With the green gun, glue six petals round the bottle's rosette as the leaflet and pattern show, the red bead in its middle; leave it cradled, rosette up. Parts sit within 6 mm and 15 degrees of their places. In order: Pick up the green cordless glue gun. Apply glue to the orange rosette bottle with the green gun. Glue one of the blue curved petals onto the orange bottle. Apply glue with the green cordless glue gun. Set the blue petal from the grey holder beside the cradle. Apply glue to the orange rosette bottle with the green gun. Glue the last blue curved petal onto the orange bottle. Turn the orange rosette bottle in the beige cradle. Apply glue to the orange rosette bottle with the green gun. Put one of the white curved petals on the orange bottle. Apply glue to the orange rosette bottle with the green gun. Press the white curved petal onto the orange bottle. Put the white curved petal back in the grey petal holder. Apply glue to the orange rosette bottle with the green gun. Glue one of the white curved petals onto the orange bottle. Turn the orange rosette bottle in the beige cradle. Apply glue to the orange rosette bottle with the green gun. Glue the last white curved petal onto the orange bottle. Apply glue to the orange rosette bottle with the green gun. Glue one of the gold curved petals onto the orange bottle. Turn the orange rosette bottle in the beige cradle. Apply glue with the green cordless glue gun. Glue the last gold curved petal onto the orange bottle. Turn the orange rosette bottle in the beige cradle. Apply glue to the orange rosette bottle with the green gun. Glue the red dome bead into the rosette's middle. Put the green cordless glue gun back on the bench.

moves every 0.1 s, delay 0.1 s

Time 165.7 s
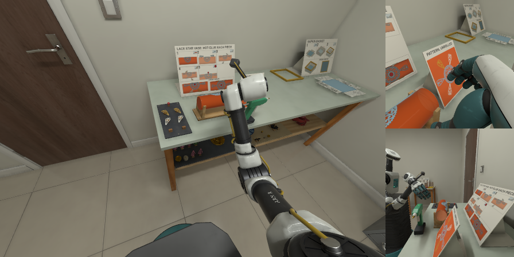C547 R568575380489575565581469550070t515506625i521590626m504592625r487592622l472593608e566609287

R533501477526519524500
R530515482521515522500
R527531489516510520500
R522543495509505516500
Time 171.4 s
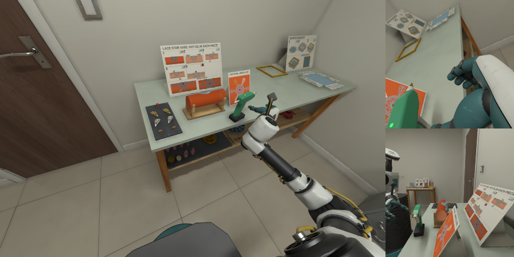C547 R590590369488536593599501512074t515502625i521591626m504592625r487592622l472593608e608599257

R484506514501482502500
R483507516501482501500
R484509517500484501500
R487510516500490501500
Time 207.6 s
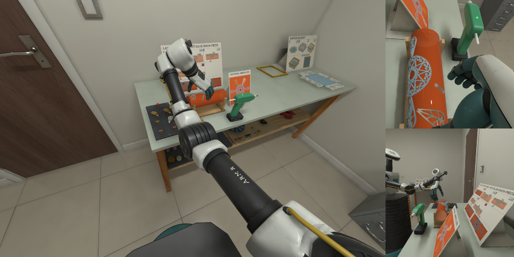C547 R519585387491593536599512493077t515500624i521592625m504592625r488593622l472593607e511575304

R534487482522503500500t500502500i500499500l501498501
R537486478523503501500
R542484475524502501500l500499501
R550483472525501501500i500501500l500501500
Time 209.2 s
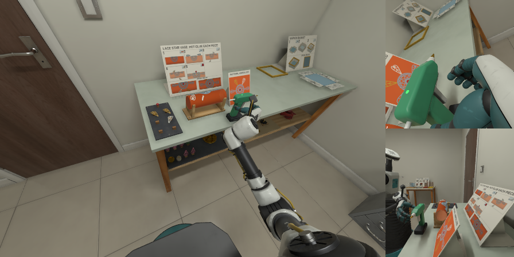C547 R575596375484534593599504515074t515503624i521592625m504592625r488593622l473593608e580620262

R500498498500500499500
R499498499
hold
hold
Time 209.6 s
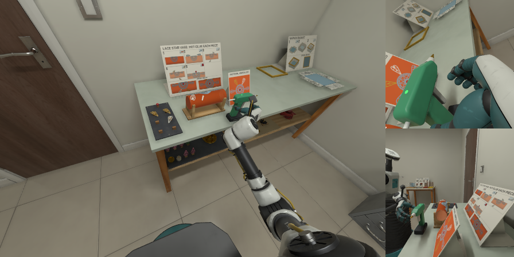C547 R575596375484534593599503515074t515503624i521592625m504592625r488593622l473593608e580620262

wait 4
R499498502500501500500
R498499504
R498501508500502500500
R498501510500502500500
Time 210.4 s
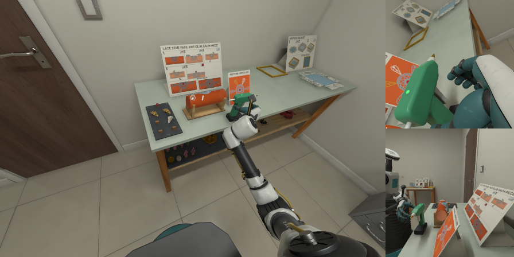C547 R575597376485534593599504515074t515503624i521592625m504592625r488593622l473593608e578620263

R498502512500502500500
R497503513500502500500
R497503513
R497503513
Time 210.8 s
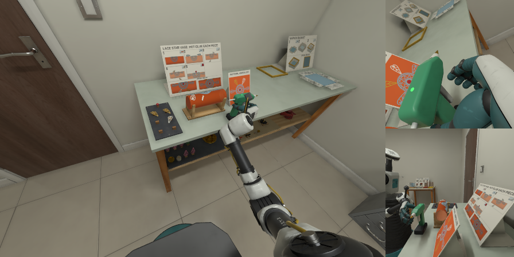C547 R575598381488535593599504512074t515503624i521592625m504592625r488593622l473593608e573621267

R498502510
R498501507
hold
hold
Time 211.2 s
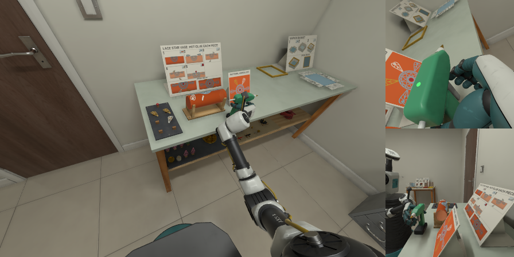C547 R574600386488535593599504511074t515503624i521592625m504592625r488593622l473593608e569621270

hold
Rt500506500i500495500m500495500r500495500l500492501
hold
Ri500495500m500495500r500495500l500493501
Rt499500500i500495500m500495500r500495500l500494500
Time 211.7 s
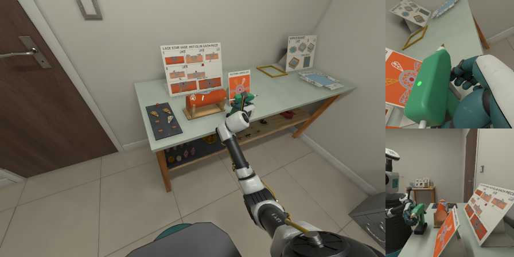C547 R574600386488535593599504511067t515506624i521588625m504588625r488589622l473586609e569621270

Ri500495500m500495500r500495500l500494500
Ri500495500m500495500r500495500l500495500
Ri500495500m500495500r500495500l500495500
Ri500495500m500495500r500495500l500494500
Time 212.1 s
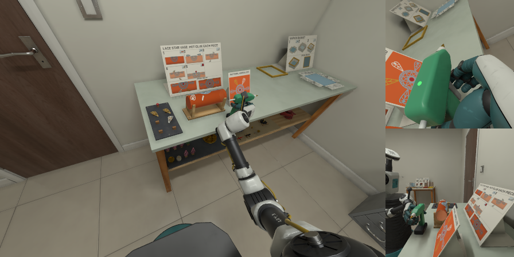C547 R574600386488535593599504511061t515506624i521582625m504582625r488583622l473579609e569621270

Ri500495500m500495500r500495500l500495500
Ri500495500m500495500r500495500l500495500
Ri500495500m500495500r499495500l500495500
Ri500495500m500495500r499495500l500495500
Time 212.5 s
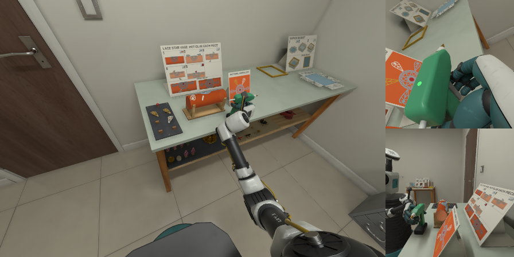C547 R574600386488535593599504511055t515506624i521576625m504576625r488577622l473573609e569621270

Rt500503500i500499500m500500499r500494500l500501500
Rt500507500i500499500m500501500l500502500
hold
Rt500507500i500498499m500498500r500499500l500499500
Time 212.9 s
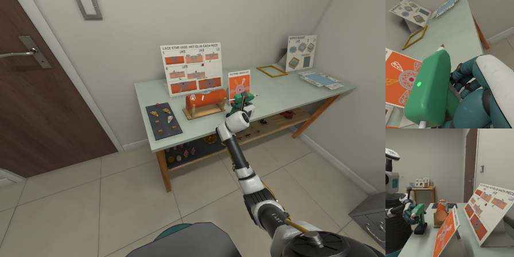C547 R574600386488535593599504511053t515507624i521574626m504575625r487571622l473571609e569621270

Rl500499500
hold
Ri500498500m500499500r500498499
R500497499
R500496499
R500493499r500499500
R499486499
R498479498501499500500
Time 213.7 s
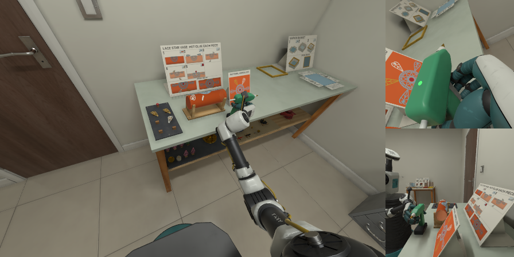C547 R574600386488535593599504511051t515508624i521574625m504574625r487571621l472570609e569621270

R492475496500497502500
R484475494498494504500
R472478491495489507500
R461482487493484509500
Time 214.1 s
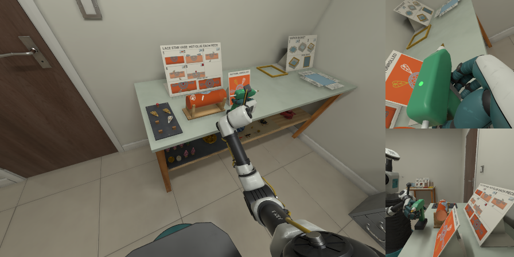C547 R571592385484535592599506515050t514508624i521574625m504574625r487571622l472570609e568619273

R453486484492480511500
R450488484491478511500
R448490483490477511500
R448490483491477510500
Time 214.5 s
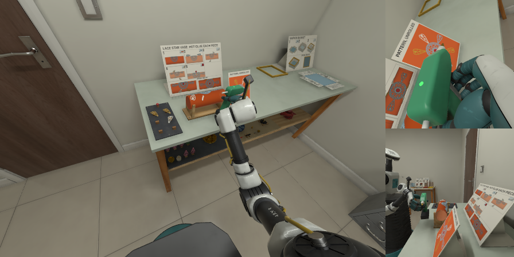C547 R553587380457540581590523537050t514509624i521574625m504574625r487571622l472570609e565619275

R448490482491476510500
R448490482491475509500
R450491483491476508500t502504500
R453493484491478508500
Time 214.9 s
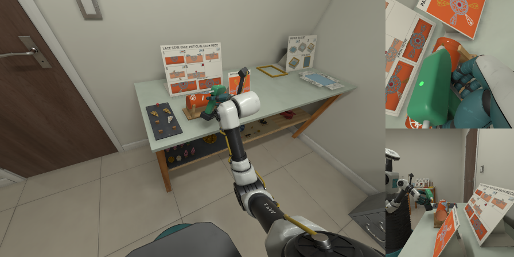C547 R532584373429540558570539559050t514509624i521574625m504574625r487572622l472570609e560617279

R462499486492482506500
R474504489495487504500
R486507494497493503500
R494507497
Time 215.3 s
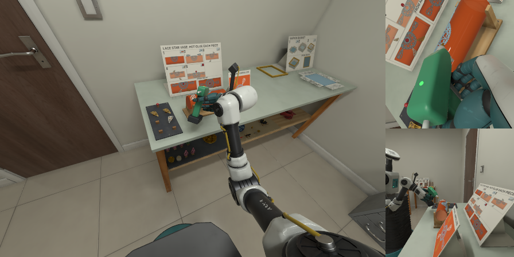C547 R516584367414538534550551570050t514509624i521574625m504574625r487572622l472570609e556616282

R498504499
hold
hold
hold
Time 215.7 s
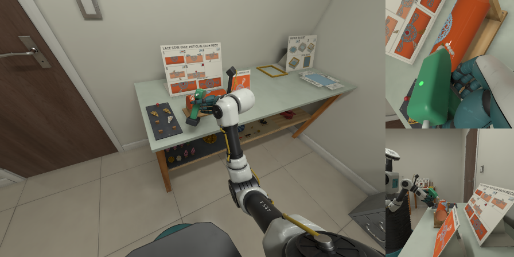C547 R514586367413537532548552571050t514509624i521574625m504574625r487572622l472570609e556617281

R499500499
R498503499
R497506499499499500500
R496508500t503504500
R496507500
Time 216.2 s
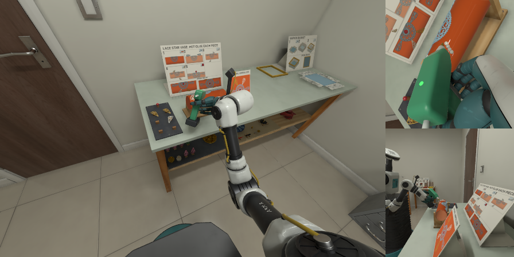C547 R514588367413537531548552571050t514509624i521574625m504574625r487572622l472570609e556618280

R497505500
R498501499
hold
hold
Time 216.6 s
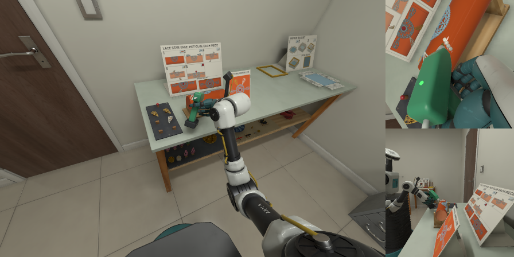C547 R513591367412538531547553571049t515509624i521574625m504574625r487571622l472570609e554619279

hold
Rt501507500i500496499m500497499r501497499
Rt502512500i500493499m500496499
R499498498t502513500
R499498497t502514499i499491499m500493499r500497499l500497500
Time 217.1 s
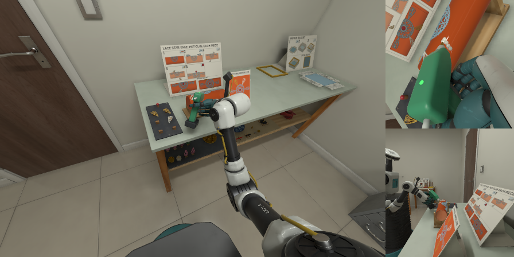C547 R513591367413538531547553571045t515512625i521572625m504573625r487571621l472570609e554619279

R499499495i499490499m500492499r500496499l500496500
R499499495500501499500t501513498i500490498m500492498l500496500
R499499495i500490498
R499499495i500491498
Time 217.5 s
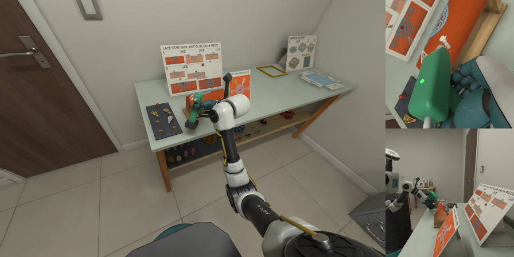C547 R513592366413538531548552570041t515514625i521570625m504571625r487569621l472567609e554619278

R499500495
R499500496
R499499496
R499500496
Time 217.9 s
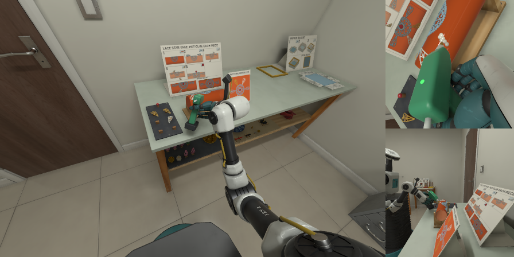C547 R512593365413538531548552570041t515514624i521569625m504571625r487569621l472566609e553620277

R499500495
R499500495
R499500496
R498500496
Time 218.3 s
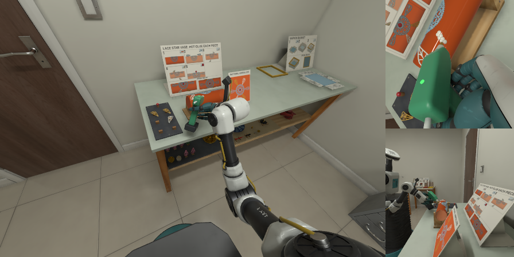C547 R512594364413538531548552570041t515514624i521569625m504571625r487569621l472566609e553621275

R498500496
R498500496
R499501497
R499500497
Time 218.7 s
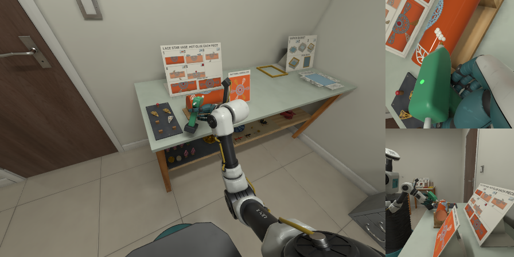C547 R512595363413538531548552570041t515514624i521569625m504571625r487569621l472566609e552622274

hold
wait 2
R500498498t501507499i500496499m500497499r500499500
R500496497t501500500i500499500m500499500r500499500
R501493495t500498500i500502500m500502500r500502500l500502500
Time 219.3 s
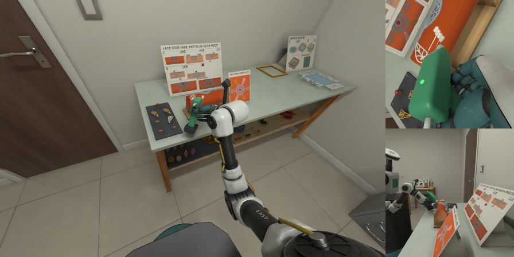C547 R512595362413538531548552570042t515513624i521570625m504571625r487569621l472566609e552622273

R503489494501501500500t500497500i500503500m500503500r500504500l500504500
R510488496502505498500
R520489502504509496500
R533493511506514494500t501501500
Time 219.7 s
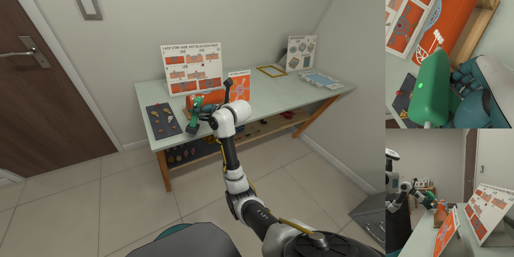C547 R515592361415539536552550569051t514508624i521574626m504576626r487574621l472570609e554622274

R544498520507519492500t502501500
R551502524508522491500t502502500r501498499
R553502526509523490500m500498499
R553502525509523489500
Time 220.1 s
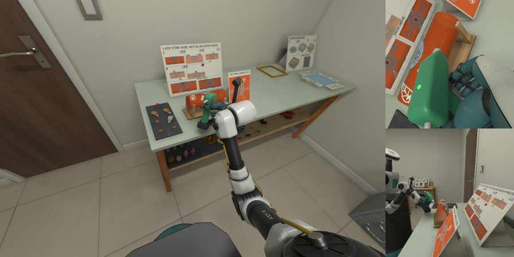C547 R530592369429542556570539560051t514508624i521574626m504576626r487574621l472570609e560622273

R554502525509523489500i500498499
R554503525509522488500m500498499
R553503524509521488500t501502500
R548504522508519489500r500498500
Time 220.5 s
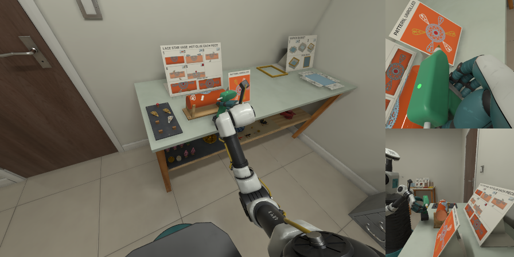C547 R553594380456543579590521539051t515509624i521574625m504575625r487574621l472570609e566621272

R541507518506516491500t501503500
R528511512504511494500i500498500
R516513506503507496500t501503501
R506511501m501498500
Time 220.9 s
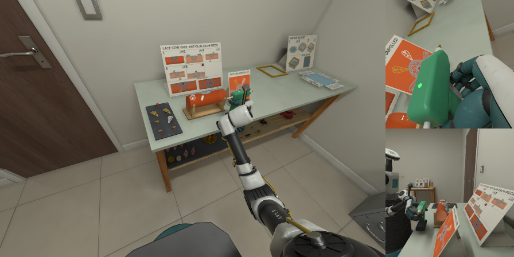C547 R570597388479540589598507520051t515509624i521574625m504575625r487573621l472570609e569619273

R501506499t501497500i499509500m501508500r500508501l500512500
Rt500490500i499519500m501517500r500519500l499521500
Rt500488500i499520500m500519500r500517501l500518499
Rt499491500i500510500m500510500r500511500l501509499
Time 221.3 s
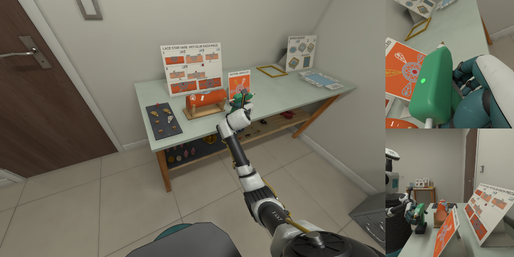C547 R572601389482539590598505518062t516505625i520583625m505582625r487581622l472582610e569620272

Rt499497500i501501500m499502500l501504499
Rt499501500
hold
R500498498t500502500
R500498497
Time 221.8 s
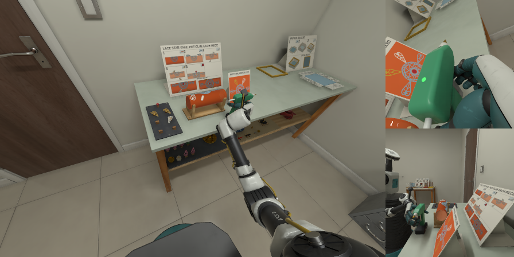C547 R572601389482539590598505517079t515497625i521592625m504592625r487592622l473592608e569620272

R501497493t500502499
R502495489t500503500
R503491482t500503500
R504488476
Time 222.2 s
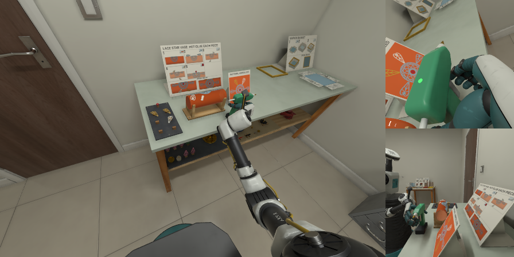C547 R573601386482539590598505517077t515500624i521592625m504592625r487592622l473592608e571620270

R504486477
R503487483
R501491491
hold
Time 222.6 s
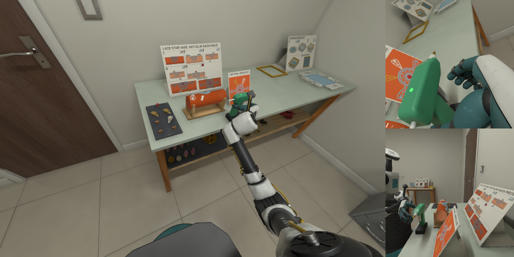C547 R574596379482539590598505517075t515502624i521592625m504592625r487592622l473592608e577619266

hold
R499497499
hold
Rm500499500
Rt500497500i498504500m500488499r500493499l501500500
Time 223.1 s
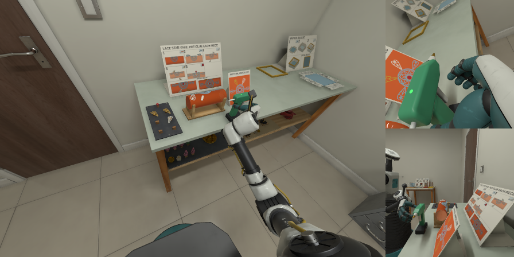C547 R574596378482539590598505517075t515502624i521592625m504592625r487592622l472592608e578619266

Rt500492500i496509500m501468484r501474491l502482502
Rt500488499i495512499m502457462r502454470l506455490
Rt500489498i496509498m502467457r503458451l506448465
Rt500494499r502477456l504468453
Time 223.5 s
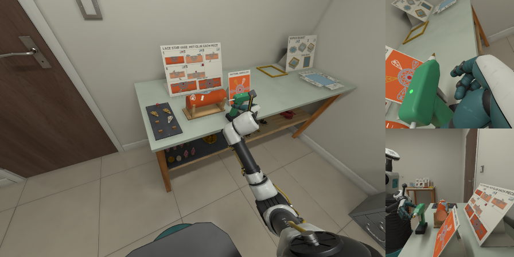C547 R574596378482539590598505517070t515492624i517603625m505551598r488553602l477557606e578619266

Rl500492465
Rm500499494r500500493l500502486
Rm500500495r500500498
R497495498t500509501i500484501l501501496
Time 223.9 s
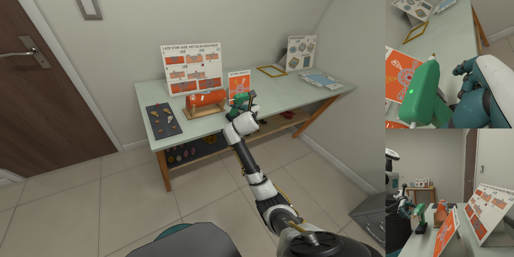C547 R574596378482539590598505517072t515488623i515606624m506544577r490540567l478538563e578619266

R492487497501501498500t500511501i500482497r500500499
R483475497501503497500t500513501i500484495
R470463498499507496500t500510497i501486484
R458457502494510498500t500511490i501489486
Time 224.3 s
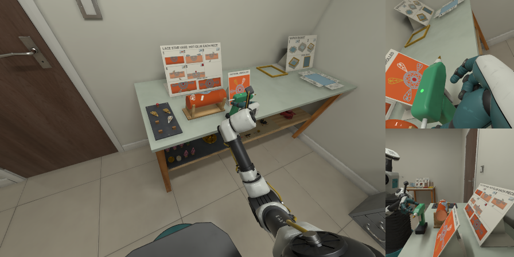C547 R570590377486539591599502515049t515501624i515586620m506544574r490540566l479539559e572620268

R448464508485512501500t501513483i501490490
R442473513478512504500t501510485i500498497
R439485516474510505500t500509493i500499500
R439494518473507505500t499505501i501493498m500500499r500500499l500500499
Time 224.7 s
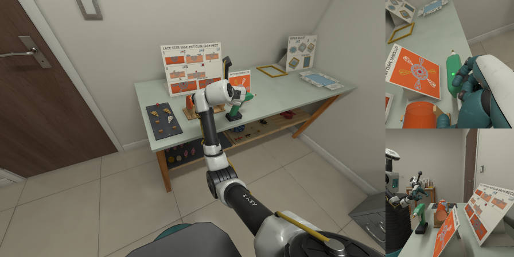C547 R551578381498558581600505498028t516516608i516574608m506544574r490540566l479539559e536612287

R441501517474504504500t500501499i500498500m500499500r500500499l500500501
R444505514477501502500t500501498r500501500
R446508512479499500500t501500497m500500501r500500501l500500501
R448511510480499499500t500502499i500499500
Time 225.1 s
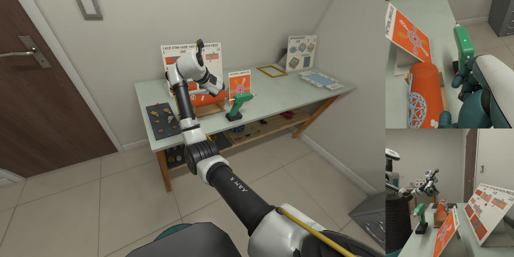C547 R528580387499582557599508491023t516519607i517572607m506543574r490540566l479539560e516590299

R454513507482498499500t501509498i502491497m500500498r500500498l500500498
R468514503487498500500t500501500i500498500m500500499r500500499l500500499
R483512500493499500500t500499500i499503501m501500500
R494507499t500497501m500500501r500500501
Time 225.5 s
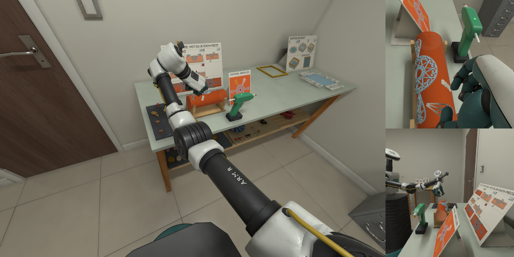C547 R512586389499592538599505491017t517523606i517568607m506543573r490540565l478539559e508573302

hold
Ri500501500
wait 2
R500502498
R500506498499500500500t500501500i500499500
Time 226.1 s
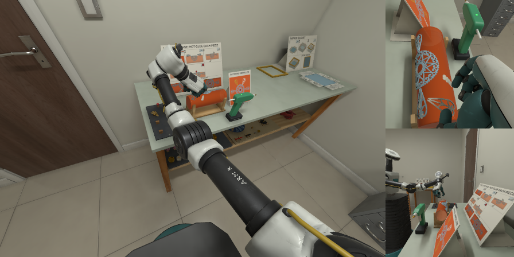C547 R512588390499593537599505491021t517521607i517573608m506543574r490540566l478539559e507572302

R499511498t500505499i500495499m500500499r500500499
R499513498t500501500i500499500m500500501r500500501
R499512497t501506498i501494498m500500499r500500499l501500499
R500507498t500499500i500500501m500500501r500500501l501500501
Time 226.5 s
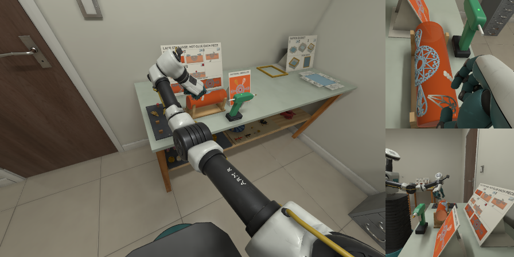C547 R511592389499593536599505491017t517524606i517570607m506543574r490540566l478539559e507574302

R500503498t500503499i500495499m500500499r500500499l501500499
Rt500498501i500502501m500500501r500500501l500500501
Ri500502500
hold
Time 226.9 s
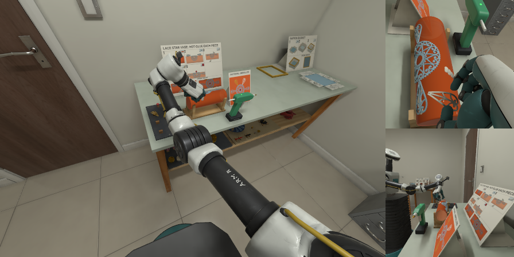C547 R511595389499593536599505491014t517526606i517567607m506543574r490540566l479539559e507576301

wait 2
R500499499
R500500499
R500500499
R499501499
R499501500t500499500
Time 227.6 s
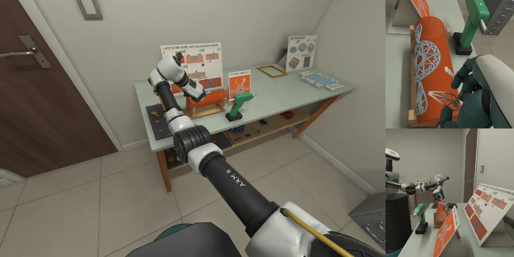C547 R512595389499593536599505491017t517524606i517570607m506543574r490540566l479539560e508576301

Rt500505500i500495500
R500500499t500504501
hold
Rt500502501i500495500
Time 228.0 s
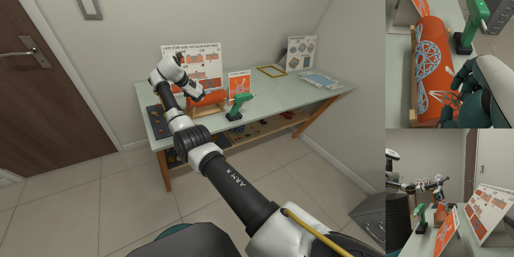C547 R511595390499593537599505491013t517527606i517566608m506543574r490540566l479539560e508576302

Rt500502500
Rt500498500i501495500
Ri501495500
Ri501495500
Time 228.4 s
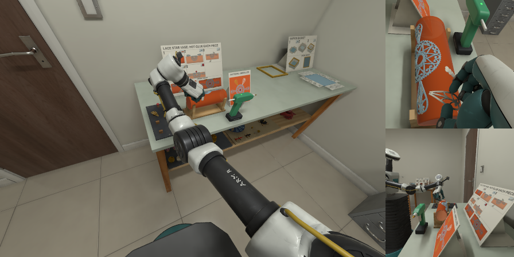C547 R511595390499593536599505491009t518528606i518562608m506543574r490540566l479539560e508576302

Rt500500501i500499500
Rt500504500i500499499m500500498r500500498l500500498
Rt500504499m500500497r500500497
Rt499504499i500497499m500500497l501500497
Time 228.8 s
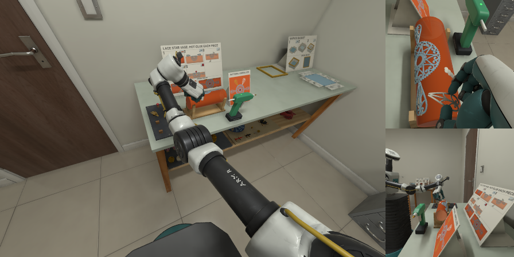C547 R512595390499593537599505491010t518527606i518560608m506543574r490540566l479539559e508576302

Rm500500497r500500497
Rt500502499m500500497r500500497l501501498
Rt500502499i500497499m500500497r500500497l500500498
R500498499m500500497l500501498
